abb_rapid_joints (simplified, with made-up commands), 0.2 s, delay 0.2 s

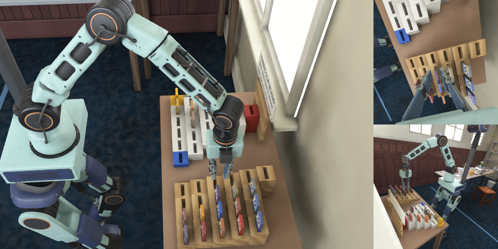R joints -4 35 -23 98 18 51 -117, 529 -120 164, 0 1 -100, 100 0 0, 26. Torso joints 389. Base. Camera 383 -730 1153, 4 63 -78, 100 -7 0
MoveAbsJ [-3.6,35.2,-23.5,97.6,18.0,51.0,-117.4], v10, fine, tool0;
g_MoveTo 25.9;
Set_torso [388.9];
Set_base [0.0,0.0,0.0];

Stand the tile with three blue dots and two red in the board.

MoveAbsJ [-0.1,38.1,-22.8,97.7,19.2,48.0,-121.2], v80, fine, tool0;
Set_base [0.0,0.1,0.0];
